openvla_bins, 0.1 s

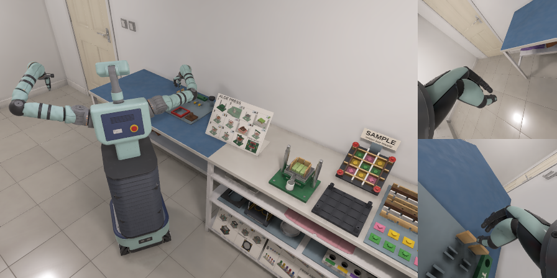R -256 -437 2413, 3 75 67, -78 -40 49, 17, tips 12 25 104, 20 54 105, 6 55 105. L -1047 -337 1915, -3 79 61, 27 59 -76, 1, tips 13 -29 104, 13 -49 105, 6 -37 62. Base. Camera 1240, 3 -79 -61

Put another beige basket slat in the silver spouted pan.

128 136 134 128 128 128 56 128 128 128 128 128 128 128 128 128 128 128 128 128 128 128 3 128 128 128 128 128 128 128 128 128 128 128 128
